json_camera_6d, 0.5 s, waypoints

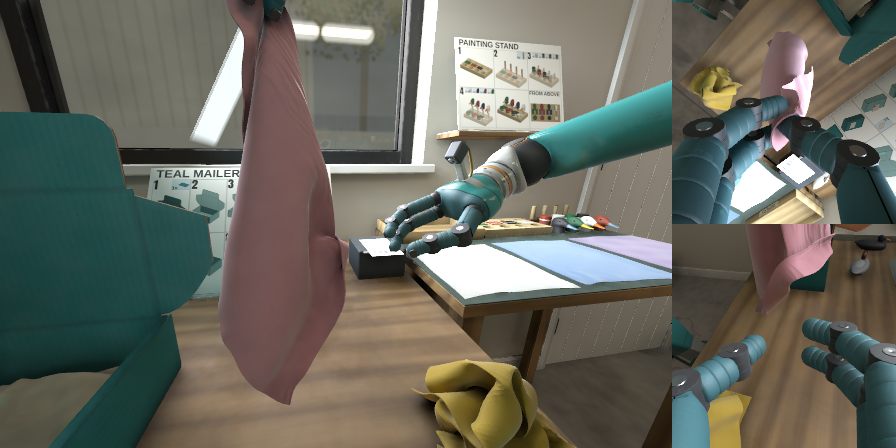R 93 23 307, -83 50 -24, -40 -23 89, 26, tips 0 -22 146, 12 21 147, -12 21 147. L -61 -179 176, -1 97 26, -80 -16 58, 0, tips 0 2 146, 12 -6 147, -12 -5 148. Base. Head -25 15. Camera 279, 0 -97 -26
{"right": {"position": [0.093, 0.023, 0.307], "rotation": [-0.388, -0.835, -0.390, -0.398, -0.230, 0.888], "gripper": 0.026, "thumb": [0.000, -0.022, 0.146], "index": [0.012, 0.021, 0.147], "middle": [-0.012, 0.021, 0.147]}, "left": {"position": [-0.061, -0.179, 0.176], "rotation": [-0.598, 0.202, -0.775, -0.801, -0.158, 0.577], "gripper": 0.000, "thumb": [0.000, 0.002, 0.146], "index": [0.012, -0.006, 0.147], "middle": [-0.012, -0.005, 0.148]}, "base": [0.000, 0.000, 0.000], "head": [-0.435, 0.260]}

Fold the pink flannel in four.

{"right": {"position": [0.092, 0.023, 0.307], "rotation": [-0.385, -0.837, -0.389, -0.398, -0.229, 0.888], "gripper": 0.026, "thumb": [0.000, -0.023, 0.146], "index": [0.012, 0.021, 0.147], "middle": [-0.012, 0.021, 0.147]}, "left": {"position": [-0.062, -0.178, 0.177], "rotation": [-0.598, 0.200, -0.776, -0.802, -0.157, 0.577], "gripper": 0.000, "thumb": [0.000, -0.021, 0.131], "index": [0.012, 0.012, 0.138], "middle": [-0.012, 0.014, 0.137]}, "base": [0.000, 0.000, 0.000], "head": [-0.433, 0.263]}
